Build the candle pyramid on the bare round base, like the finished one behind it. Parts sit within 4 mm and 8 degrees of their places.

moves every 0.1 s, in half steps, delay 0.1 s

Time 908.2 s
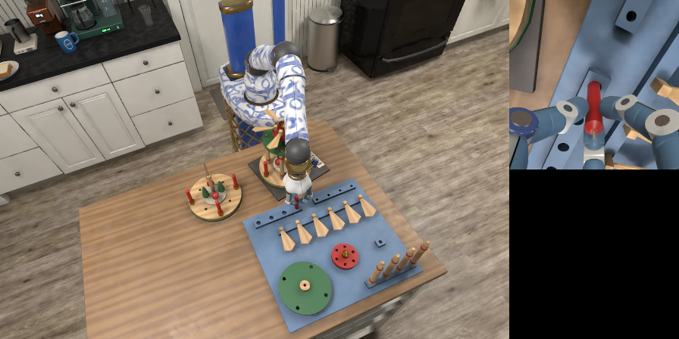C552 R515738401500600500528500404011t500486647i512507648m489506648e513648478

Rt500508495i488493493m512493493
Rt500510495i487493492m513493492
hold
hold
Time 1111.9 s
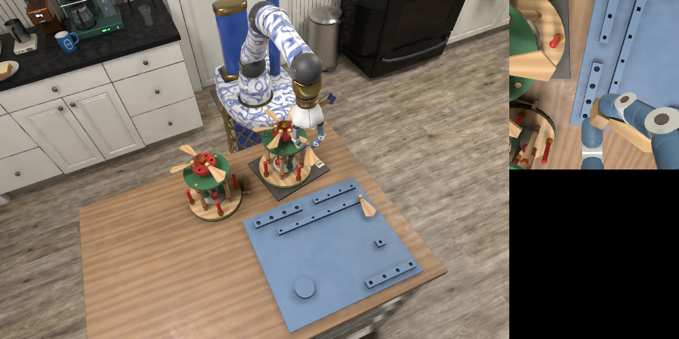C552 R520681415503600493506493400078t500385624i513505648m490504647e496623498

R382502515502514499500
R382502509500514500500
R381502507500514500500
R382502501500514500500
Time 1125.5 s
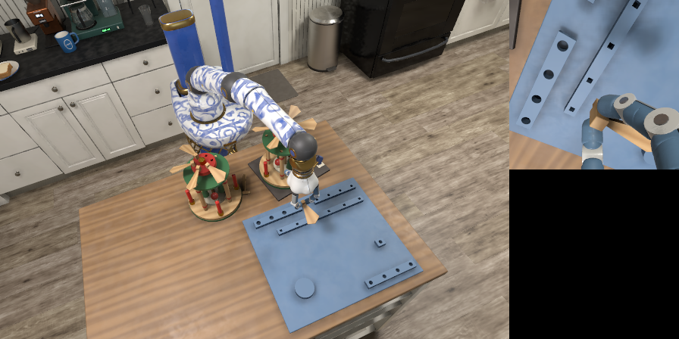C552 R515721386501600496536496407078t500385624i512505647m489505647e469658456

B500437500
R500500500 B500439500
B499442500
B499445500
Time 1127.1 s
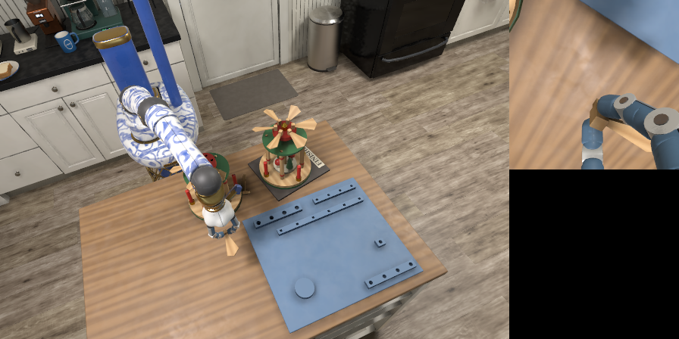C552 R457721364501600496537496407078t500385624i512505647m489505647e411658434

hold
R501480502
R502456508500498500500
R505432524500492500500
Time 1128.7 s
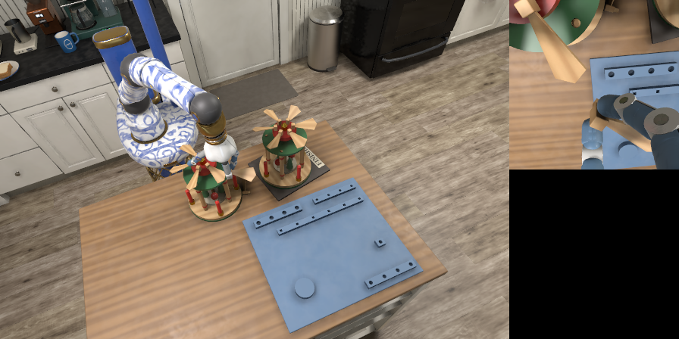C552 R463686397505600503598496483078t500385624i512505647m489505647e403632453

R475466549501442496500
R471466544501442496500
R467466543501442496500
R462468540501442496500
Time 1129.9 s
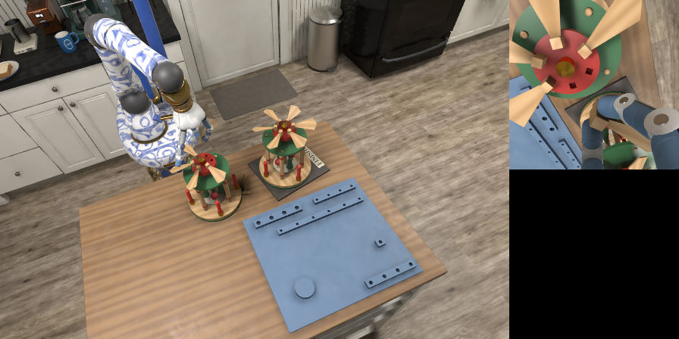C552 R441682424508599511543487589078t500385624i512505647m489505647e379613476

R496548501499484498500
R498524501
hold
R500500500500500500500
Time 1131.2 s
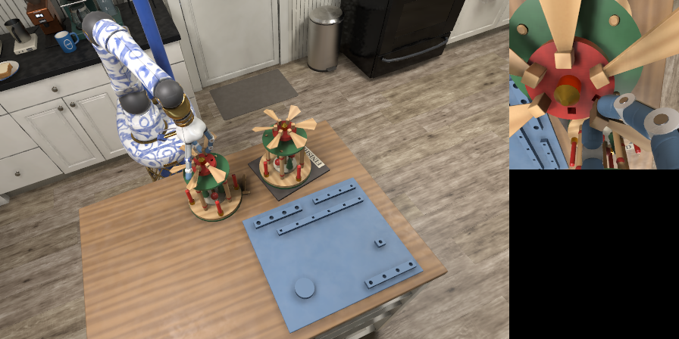C552 R440694424514599505527492596078t500385624i512505647m489505647e377613478

hold
R498500501501500502500
R499504498
R499506498501502502500
R500508500
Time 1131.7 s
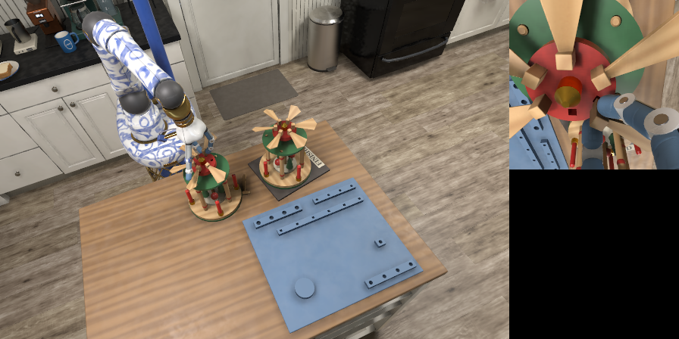C552 R440695423513599505527492596078t500385624i512505647m489505647e377613477

R501508502
R500508500
R500508500
R500510500
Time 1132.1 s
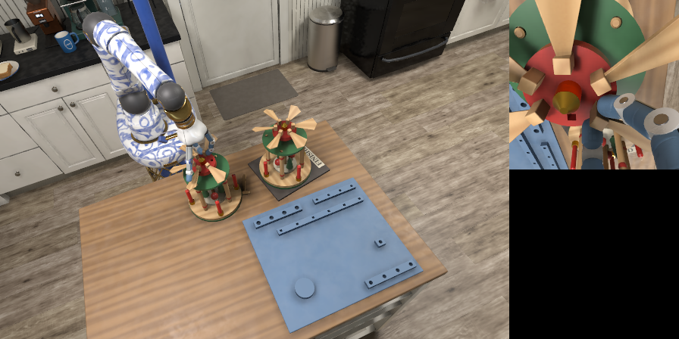C552 R440697423513599505527492596078t500385624i512505647m489505647e378613477

hold
R500504500
hold
hold
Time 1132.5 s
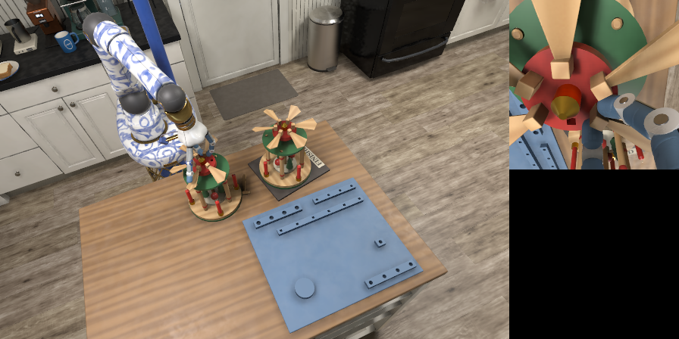C552 R441698423513599505527492596078t500385624i512505647m489505647e378613477

hold
Ri505503500m495503500
hold
Rm495503500
Ri505503499m495503499
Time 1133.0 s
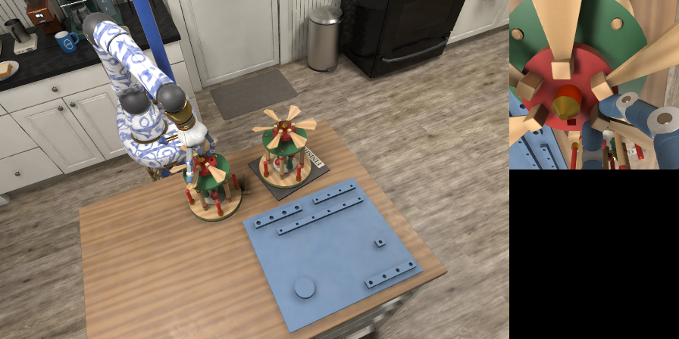C552 R441698423513599505527492596082t500385624i515506647m486506647e378613477

Ri505504499m495504499
Ri505505500m495504500
Ri504504500m495504500
hold
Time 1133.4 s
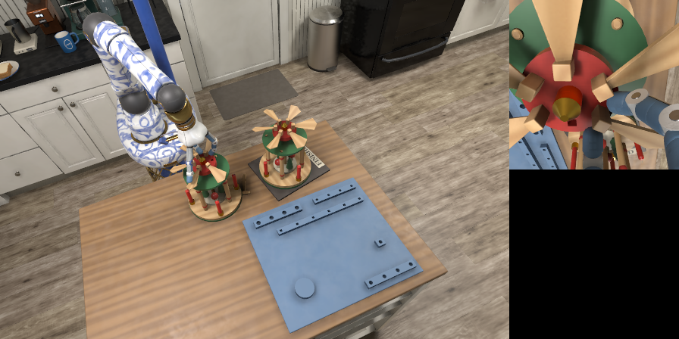C552 R441698423513599505527492596092t500385624i521511647m480511647e378613477

Rm498502500
Ri501501500
hold
hold
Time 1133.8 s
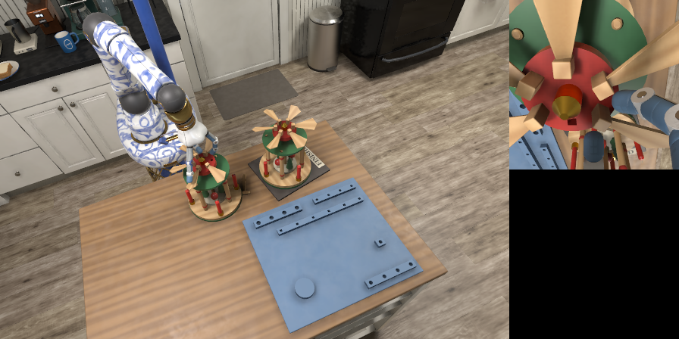C552 R441698423513599505527492596096t500385624i523513647m477513647e378613477

hold
hold
hold
hold
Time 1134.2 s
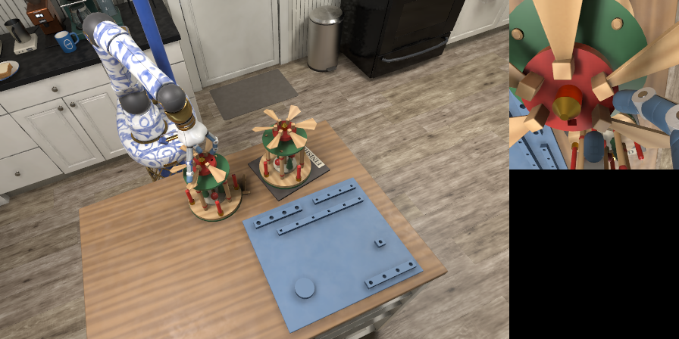C552 R441698423513599505527492596096t500385624i523513647m477513647e378613477

R498478501t500519515i498499500m502499500
R498454501500498500500t500541522i496498500m503498500
R499434504497492503500t500542519
R503428510493484506500t500530508m502499500
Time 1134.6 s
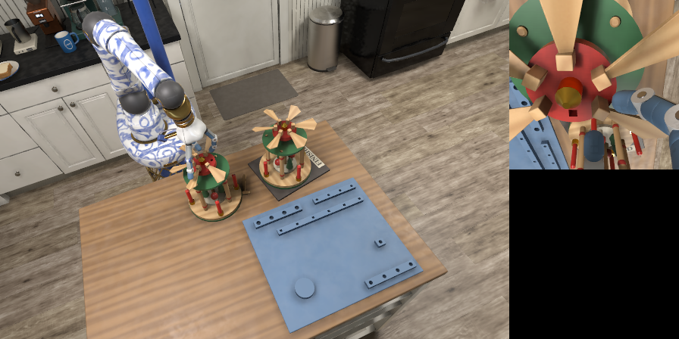C552 R440693423513599505527492596082t500403638i522512647m479512647e377613478

R507446517491474511500t500518502
R509470523489470513500t500516500
R511488524489468513500t500517500
R512494526489468512500t500517500
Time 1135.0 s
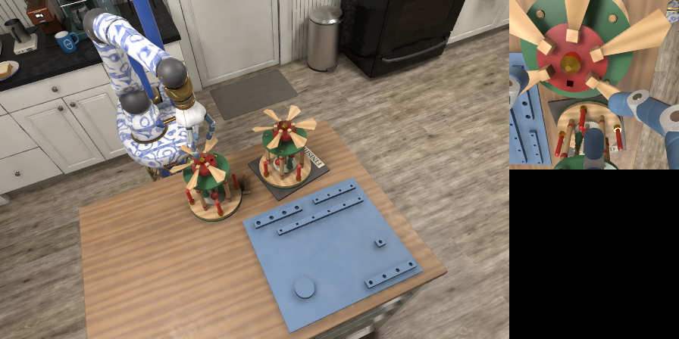C552 R441682426506600500511499599056t500437647i519511647m480511647e377612481

R512500526489468512500t500513500
R512502526487468512500t500512500
R512502526487466512500t500512500
R512504526487468514500t500512500
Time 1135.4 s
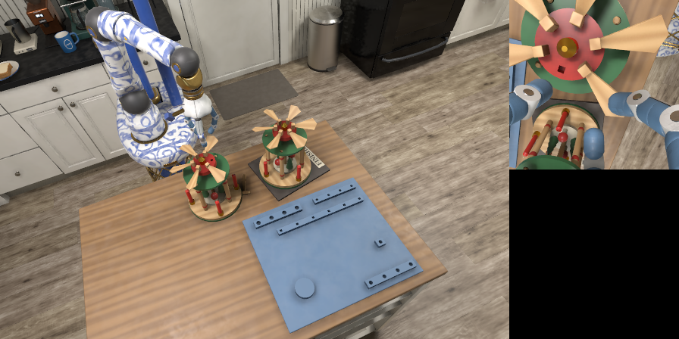C552 R444681432498600492486508599044t500456647i519511647m481511647e378612483

R512504526489468513500t500512500
R511504524489468512500t500512500
R509502524487468512500t500504500i499499500m502499500
R510502526487468512500t500503499i494497498m506497498
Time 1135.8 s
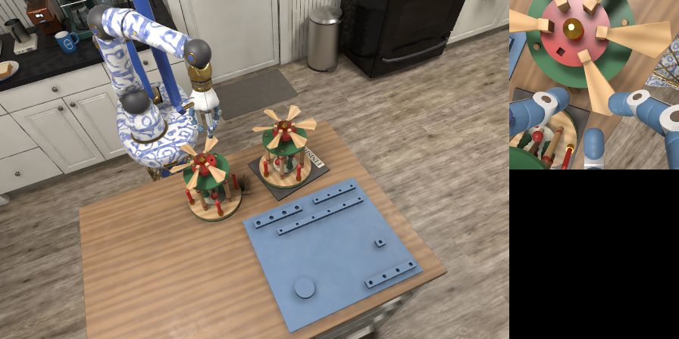C552 R446682437491598482462514591034t500471647i519511647m481511647e379612485

R512504526489468512500t500503500i500501500m501500500
R512504526489468513500t500502499i499500499m501500499
R509504524487468514500t500505498i497498498m503498498
R510504526487468512500t500503500i502501501m498501501
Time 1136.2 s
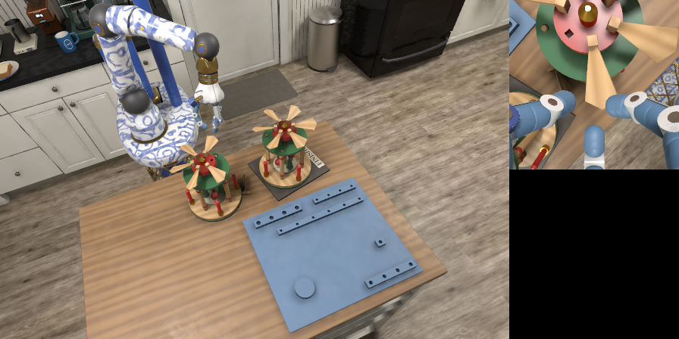C552 R449683442487594469437517576027t500475646i517510646m483510646e380612488

R510504526489468512500t500502500i498499500m501499500
R510504526489468512500t500504499i495497498m505497498
R511506524489468512500t500501501i502501501m498501501
R511508524487468512500t500500501m496502501
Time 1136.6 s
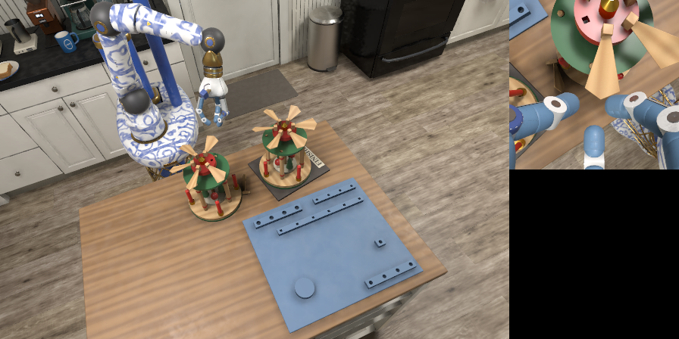C552 R451684448488590458420516557020t500479645i514508645m486508645e380611490

R511512524487468512500
R512516526489468512500
R510518526489468513500
R509522524489468513500
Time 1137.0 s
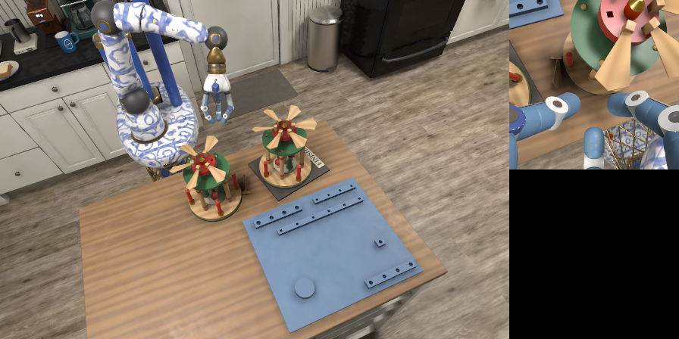C552 R453686452491585448408513538027t500478646i518511647m481511646e381611491

R511528524489466512500
R512532521489468512500
R512540521487468512500
R514552521487468512500
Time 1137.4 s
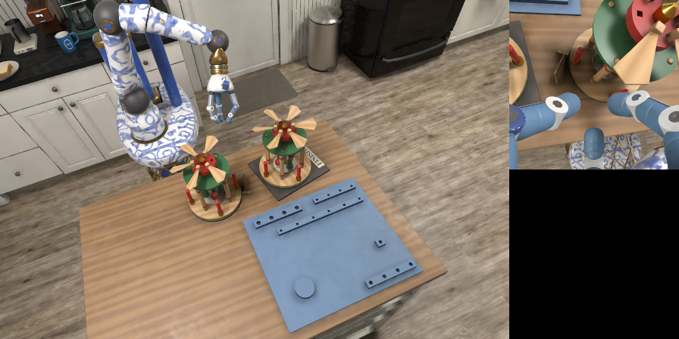C552 R456692457496580439401506513028t500478646i518511647m481511646e383612491

R514562521489468512500
R516572520489468512500
R517580514489468512500
R517588508489468512500
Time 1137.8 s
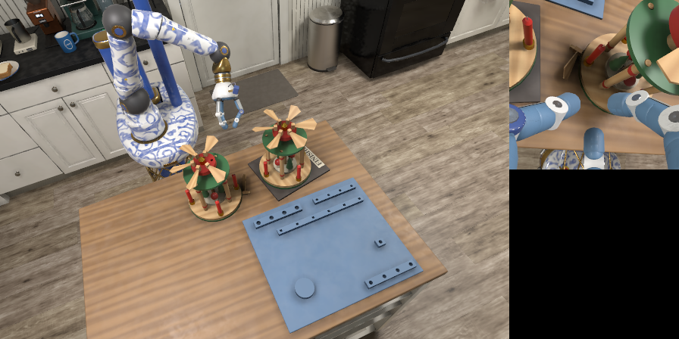C552 R460705461505573432401496489028t500478646i518511647m481511646e391614487

R516594491491472511500
R516596475494478508500
R513590457497488503500
R509582445498494501500
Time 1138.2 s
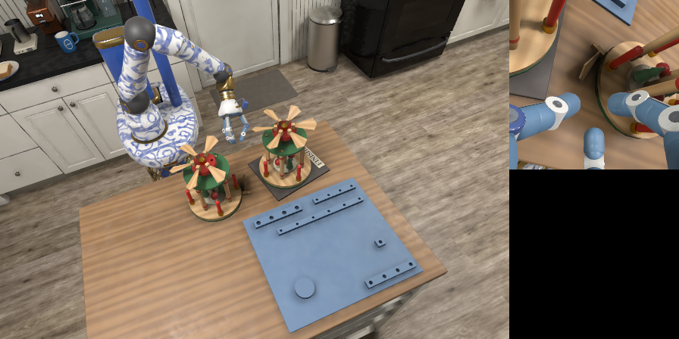C552 R464727458513569429406486469028t500478646i518511647m481511646e409624477

R506562450
R504542463
R503520480
hold
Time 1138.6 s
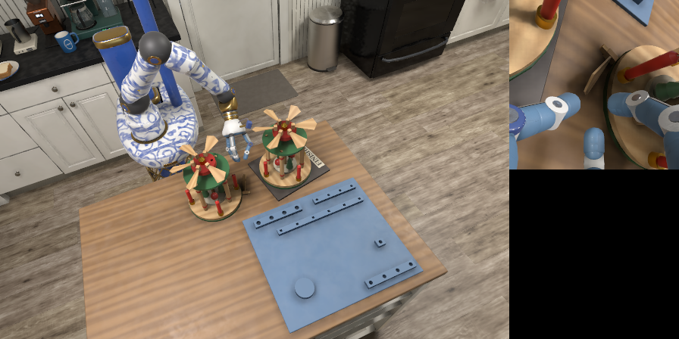C552 R465738450514569429406486468028t500478646i518511647m481511646e415629472

hold
hold
R501510487
R501522475
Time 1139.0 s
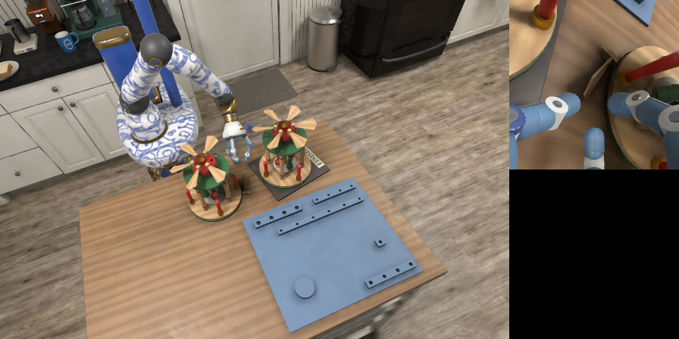C552 R465739449514569429406486468028t500478646i518511647m481511646e415630472

R503530466500498500500
R503532462
R503530466
R504526472
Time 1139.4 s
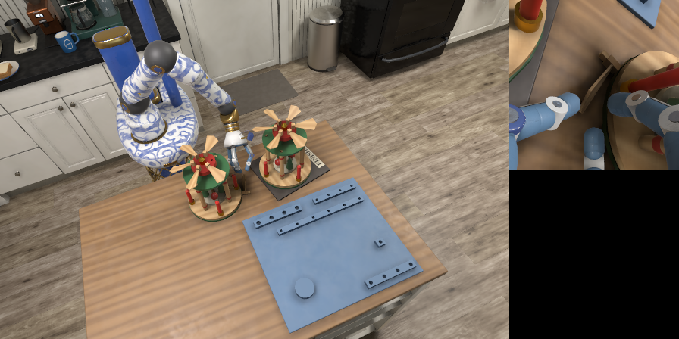C552 R466746441515569429407486467028t500478646i518511647m481511646e418633468

R504522478
R505518480
R502510487
hold
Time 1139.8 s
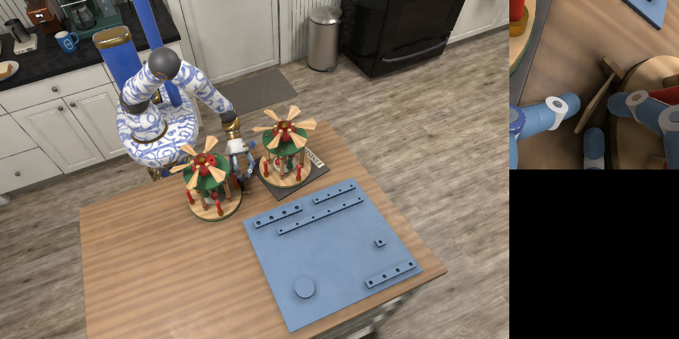C552 R467751437515569429407486467028t500478646i518511647m481511646e420637464

R498500501
hold
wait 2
Rt500505500i496497500m504498500
hold
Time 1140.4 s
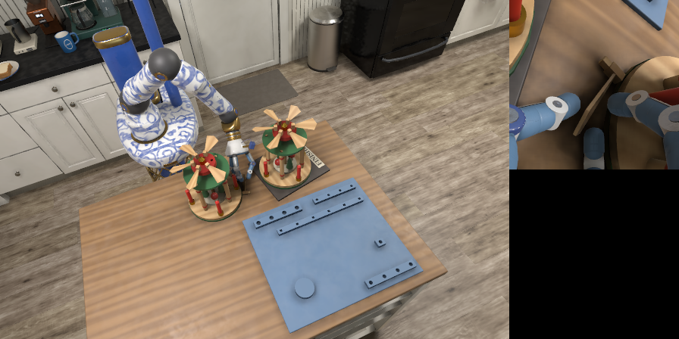C552 R467751437515569429407486467028t500478646i518511647m481511646e420637464

Rt500505500i495497500m504498500
Rt500505500i495497500m504498500
Rt500505500i495497500m504498500
Rt500505500i495497500m504498500
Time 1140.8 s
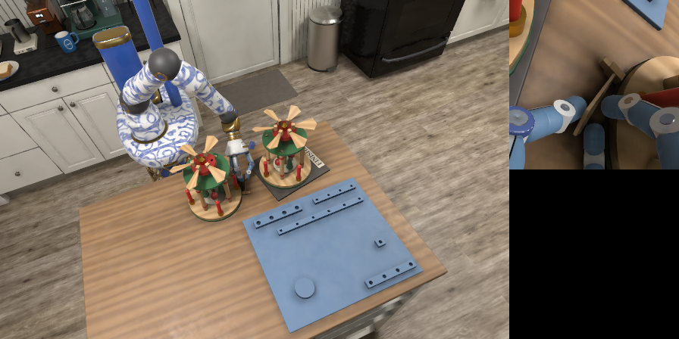C552 R467751437515569429407486467014t500486647i512507647m486508647e420637464

Rt500505500i495497500m504497500
Rt500505500i495497500m504497500
Rt500500499i499500499m504497500
Rt500499499m505497500
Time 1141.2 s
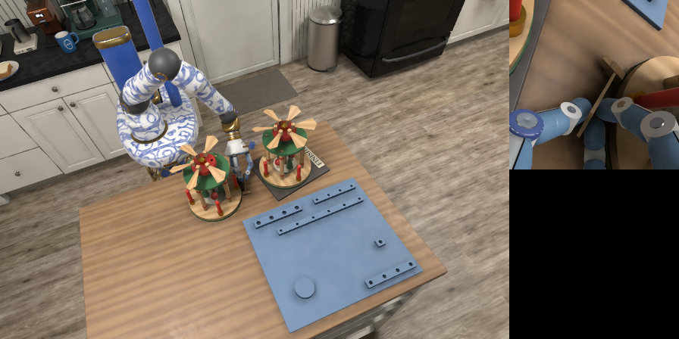C552 R467751437515569429407486467007t500489648i508505648m490507647e420637464

Rm505496499
Rm505496499
Rt500504498i496497498m504497497
Rt500508496i491494495m507495494
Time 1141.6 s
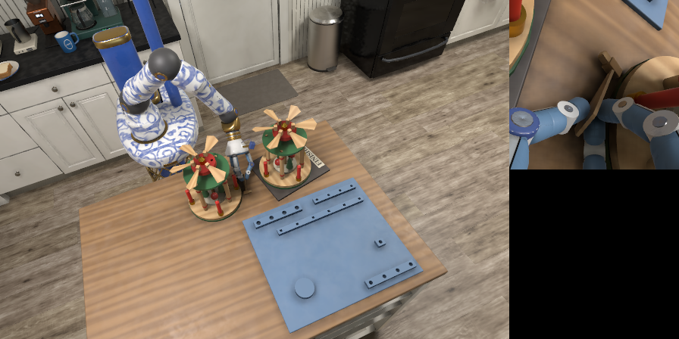C552 R467751437515569429407486467005t500487647i509506646m494504647e420637464

Rt500511494i487492492m510494492
Rt500510495
Rt500509496m510494493
hold
